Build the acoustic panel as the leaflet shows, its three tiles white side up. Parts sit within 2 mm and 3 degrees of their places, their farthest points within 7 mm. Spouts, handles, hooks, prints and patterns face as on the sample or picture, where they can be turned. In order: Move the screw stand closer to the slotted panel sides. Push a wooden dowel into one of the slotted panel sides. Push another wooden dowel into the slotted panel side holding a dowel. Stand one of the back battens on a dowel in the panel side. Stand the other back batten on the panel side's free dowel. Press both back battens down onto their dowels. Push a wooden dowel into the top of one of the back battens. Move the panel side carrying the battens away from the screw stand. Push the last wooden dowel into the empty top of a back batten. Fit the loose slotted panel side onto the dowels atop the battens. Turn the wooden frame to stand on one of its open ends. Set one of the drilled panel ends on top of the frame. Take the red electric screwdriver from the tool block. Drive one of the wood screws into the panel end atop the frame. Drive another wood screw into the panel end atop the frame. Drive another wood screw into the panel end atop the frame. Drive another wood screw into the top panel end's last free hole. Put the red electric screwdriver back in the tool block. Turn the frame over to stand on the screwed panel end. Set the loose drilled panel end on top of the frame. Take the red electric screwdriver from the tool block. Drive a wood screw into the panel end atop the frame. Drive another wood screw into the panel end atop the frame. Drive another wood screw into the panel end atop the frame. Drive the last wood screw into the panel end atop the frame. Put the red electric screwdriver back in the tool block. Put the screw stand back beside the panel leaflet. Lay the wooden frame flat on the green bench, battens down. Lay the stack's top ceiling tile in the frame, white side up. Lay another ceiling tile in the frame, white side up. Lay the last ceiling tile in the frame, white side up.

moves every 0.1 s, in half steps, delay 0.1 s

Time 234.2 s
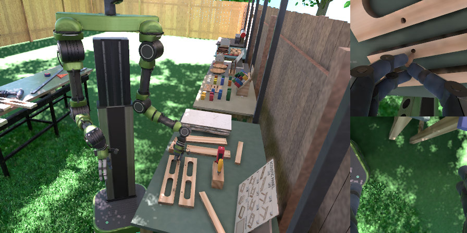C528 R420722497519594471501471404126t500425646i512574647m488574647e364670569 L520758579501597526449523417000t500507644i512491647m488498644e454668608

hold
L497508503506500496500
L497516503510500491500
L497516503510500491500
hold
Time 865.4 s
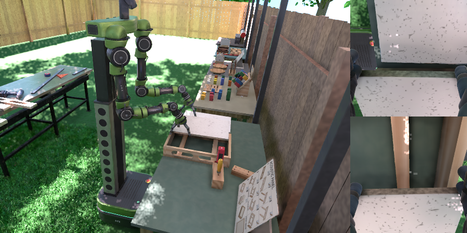C528 R521737627503600506401502515126t500425645i512573646m488574647e423678592 L539735706501600493596497471126t500575646i512426646m488427647e437678696

Lm500501500 B494449500
Lm500500499 B495457500
Rt500498500 Lt500507496m500499500 B496467500
B498478500
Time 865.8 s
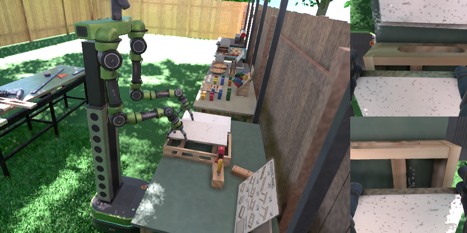C528 R515737610503600506401502515126t500425645i512573646m488574647e417678574 L533735688501600493596497471126t500575646i512426646m488427646e431678679

B499488499
hold
hold
hold
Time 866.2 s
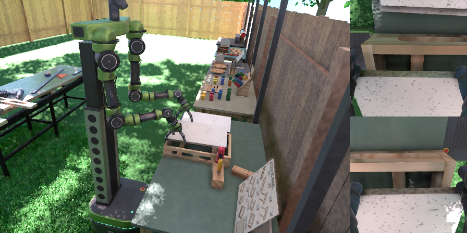C528 R515737607503600506401502515126t500426646i512573646m488574647e416678571 L533736686501600492596497471126t500574645i512426646m488426647e431678676

Lt500507497
hold
hold
hold
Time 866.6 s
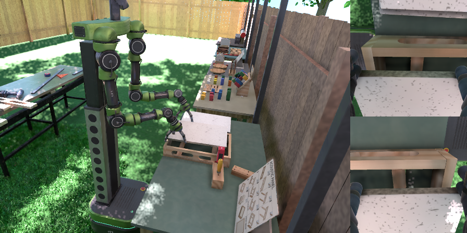C528 R514737607503600506401502515126t500426646i512573646m488574647e416678571 L532735686501600492596497471126t500574645i512426646m488427647e431678676

hold
Rt500497498
hold
hold
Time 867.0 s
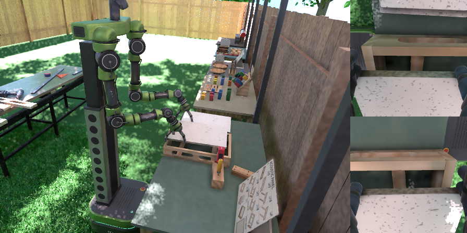C528 R514737607503600506401502515126t500425645i512573646m488574647e416678571 L532736686501600492596497471126t500574645i512426646m488427647e431678676

Rm500496501
Lm500500499
Lt500507497
R508488518503492497500 L493498480496506500500
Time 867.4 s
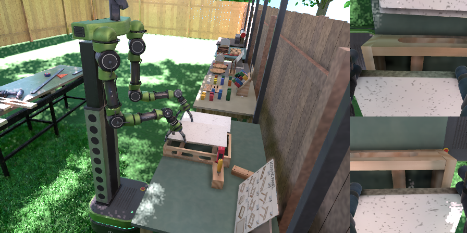C528 R514737607503600506401502515126t500425645i512573646m488573646e416678571 L532735686501600492596497471126t500575645i512426646m488427646e431678676

R511486515504492502500t500498500m500497501 L498496478496506505500
R514484512506492507500 L502496475498506510500
R517484511507492509500 L505496472498506514500m500499500
R520486510507492514500t500498499 L507498473498506516500
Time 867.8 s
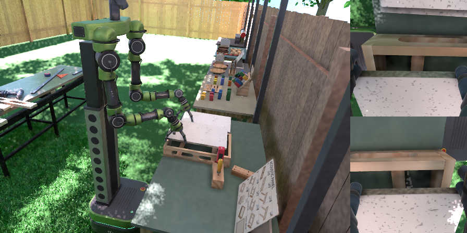C528 R515736607498600506401497515126t500425646i512573646m488573646e419678572 L533735685496600493596502471126t500575645i512426646m488427646e434678677

R519486512507492514500m500497501 L507498473498506516500
R519488512509494515500 L506498474499506519500
R518490514509494515500 L505498476499506519500
R517492516511494515500m500497501 L505500478499506519500m500499500
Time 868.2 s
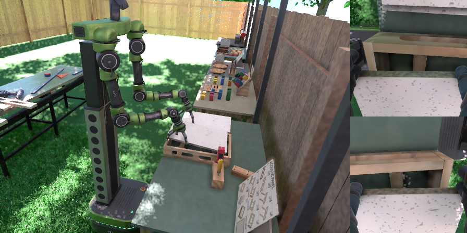C528 R517736606487599509402485515126t500426646i512573646m488574646e425677574 L535736684484599495595514471126t500575645i512426646m488427646e441678678

R517492516510492517500 L505500478499506519500
R519494517510494517500 L505502478499506519500
R520494515509494515500 L507502477499506519500m500498500
R522498515510494513500 L510504476498506514500
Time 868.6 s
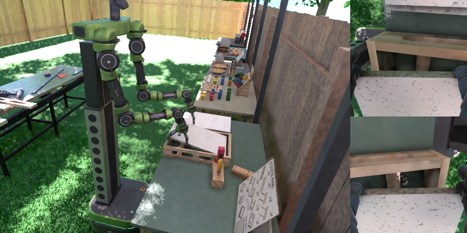C528 R519737605477597511404476514126t500425646i512573646m488573646e432676576 L537736684474597497593524472126t500575645i512426646m488427647e448678679

R524502514509494510500m500497502 L512508477497506512500
R527504513 L513510475497506507500
R525506513 L513512475t500506497
R524506514t500498498m500497501 L512512477t500505498
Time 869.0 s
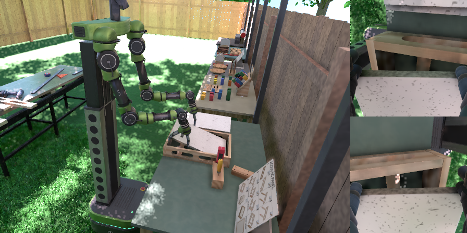C528 R522739605470595512406469514126t500425646i512573646m488573647e438674577 L540738683468595499591531472126t500575645i512426646m488427647e455676679

R522506515 L510514476m500497499
R519502517 L507510477
Rt500498499
R510494517 L498502480
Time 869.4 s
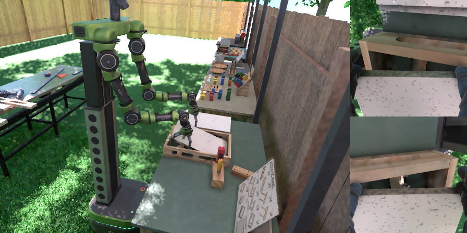C528 R524740604470595512406469514126t500425645i512573646m488574647e440674577 L542740683468595499591531472126t500575646i512426646m488427647e457676679

Rt500498500 Lm500497498
hold
hold
hold
Lt500505497
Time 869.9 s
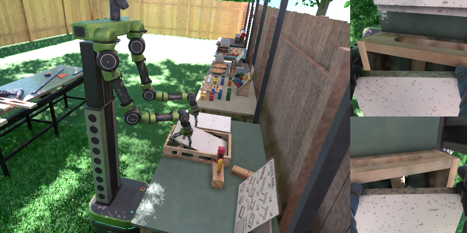C528 R524741604470595512406469514126t500425646i512573646m488574647e440674577 L542740683468595499591530472126t500575645i512426646m488427646e457676679

R503490519 L491498481
R503492519 L491500481t500505497
R504496517 L491504481m500497499
R504496517504498495500 L492504482494502498500
R503496514504500495500 L493502484494500498500
R504492512502504494500 L493498486496496498500t500505498
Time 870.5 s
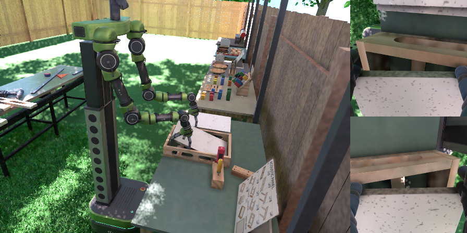C528 R524741604470595512406468514126t500425646i512573646m488573647e440674577 L542741683468595499591530473126t500574645i512426646m488426646e457676679

R502492510502506494500 L494498489497494497500
R501494507499508491500 L493498491499492493500
R498496506498510488500 L492502494498490488500
R496502505495510481500 L489508495496490483500
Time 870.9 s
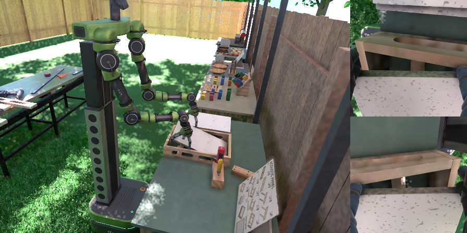C528 R523741604473595512406471515126t500425645i512573646m488573647e439674577 L541741683470595498592528474126t500577644i512426646m488425646e456676679

R493508506495510474500 L488512497493492475500m500499500
R490514509494508467500t500501500 L484518496491492470500t500500501
R489514511493508465500 L482518497490492466500t500497501
R487514510493506465500 L482518497491492464500t500496502m500501501
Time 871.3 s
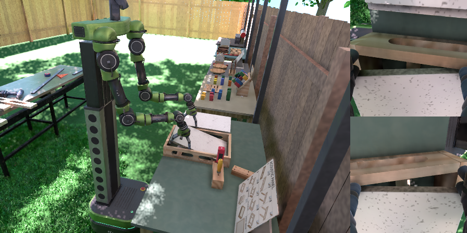C528 R522744604486599509403485517126t500425645i512573646m488574647e431676575 L541744683484598494595514474126t500578644i512426646m488424646e447678679

R487510510495506465500 L482514497492492466500t500496501m500502501
R490506509497506471500 L484512496494492472500m500503501
R494502508498506478500 L487508495496494479500
R497500507m500498501 Lm500503501
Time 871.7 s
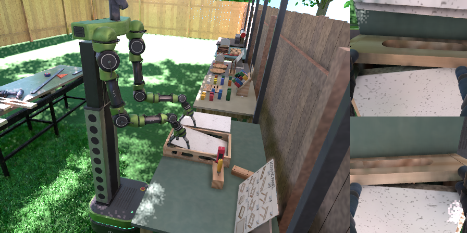C528 R521746604502600506401501517126t500425645i512573646m488573647e422678573 L539746684499600491596498474126t500574645i512426646m488424646e438678677

R499498508501506492500 Lm500504501
R501496507
Rm500499500 L494500493m500504501
Lm500504501
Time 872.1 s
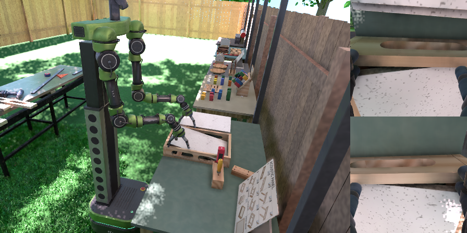C528 R521746604505600506402504517126t500425645i512573646m488573647e421678573 L539746684502600491596495473126t500574645i512426646m488425646e437678677

Lm500505501
hold
Lm500504502
R500494504 L495500491m500504502
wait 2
Rm500500499
Lm500505502
hold
Rm500502500
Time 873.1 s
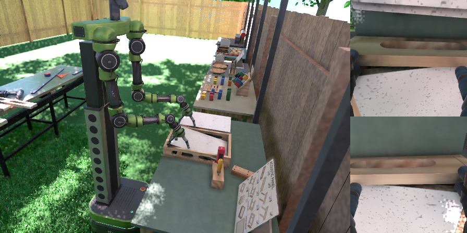C528 R521746604506600505402505517126t500425645i512573646m488572646e420678573 L539746683502600491596495473126t500574645i512426646m488426646e436678677

R501494503 L496498494
R498494490 L500498506
R495494476 L502498520m500505502
R493492471502506501500 L504496528
R493488471 L504488528m500502501
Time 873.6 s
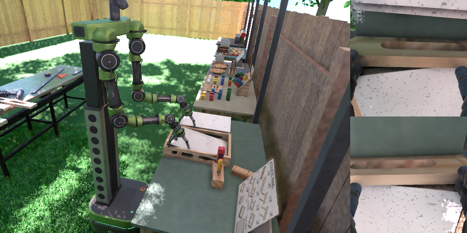C528 R520746603506600506402505518126t500425645i512573646m488573647e419678572 L539746685502599490597495475126t500574645i512426646m488429648e437678677

R494476482 L501476518m500497499
R497462492 L500462506
R498454504 L498454495
R499452508 L496452490m500498499
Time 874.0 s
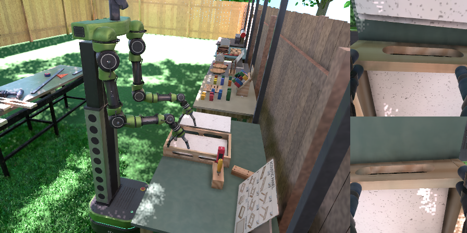C528 R520742600506600506402504520126t500425645i512573646m488573647e418678572 L539743688502599490597495476126t500574645i512426646m488428647e437678677

R499464508 L496462490
R500478506
hold
hold
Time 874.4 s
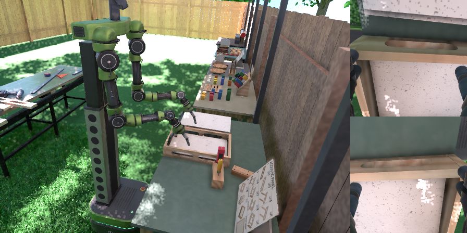C528 R520737601506600506402504520126t500425645i512573646m488573647e418678572 L539738686502599490597495476126t500574645i512426646m488427647e436678677

hold
R498498499
hold
B500504500
B501512500
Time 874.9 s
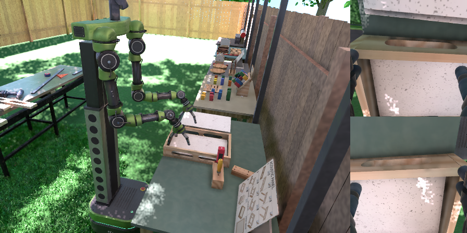C528 R520737602506600506402504520126t500425645i512573646m488573647e419678572 L539738686502599490597495476126t500574645i512426646m488427647e436678678

B503523500
L500502504498500499500 B504532500
B505540500
B505547501
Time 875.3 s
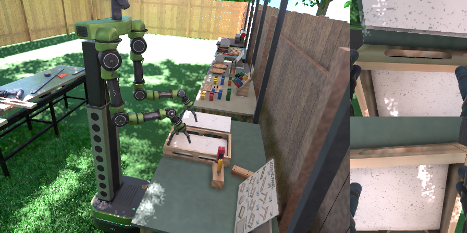C528 R525737615506600507402504520126t500425645i512573646m488573647e423678583 L544738699503599490597495476126t500574645i512426646m488427647e441678689

L498500504 B506554501
B507559501
B507563500
B507566500
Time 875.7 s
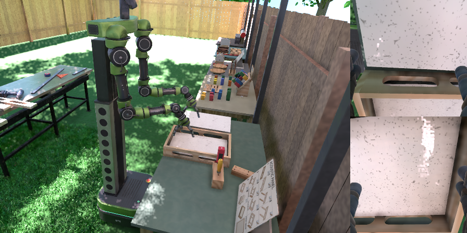C528 R532737635506600506402504519126t500425645i512573646m488573647e430678606 L551738720503599490597495476126t500574645i512426646m488427647e448678711

B507567500
B508567501
B508565501
B508563501
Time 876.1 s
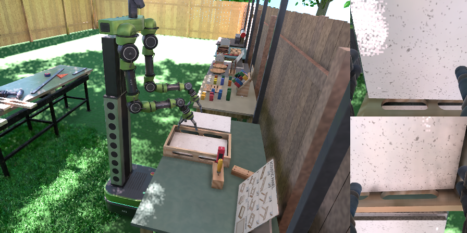C528 R541737662506600506402504519126t500425645i512573646m488573647e439678632 L560738747503599489597495477126t500574645i512426646m488427647e457678737

B507558500
B506553500
B505546500
B504539500
